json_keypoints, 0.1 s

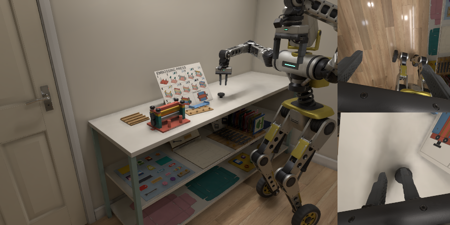R 268 -433 132, -2 -2 -100, 80 -60 0, 26. L 458 316 442, 0 0 -100, 0 -100 0, 110. Base. Camera 1198 1049 622, -30 -88 -38, -94 34 -5
{"right": {"points": [269.6, -430.0, 252.3, 249.3, -419.1, 132.3, 286.2, -446.9, 132.4]}, "left": {"points": [458.3, 316.4, 561.9, 458.3, 251.3, 441.9, 458.2, 381.3, 441.9]}, "base": [0.0, 0.0, 0.000]}

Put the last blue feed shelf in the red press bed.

{"right": {"points": [279.0, -436.1, 245.5, 257.7, -427.6, 125.5, 301.7, -441.8, 125.6]}, "left": {"points": [458.1, 316.4, 562.0, 458.2, 251.3, 442.0, 458.1, 381.3, 441.9]}, "base": [0.1, 0.0, 0.000]}
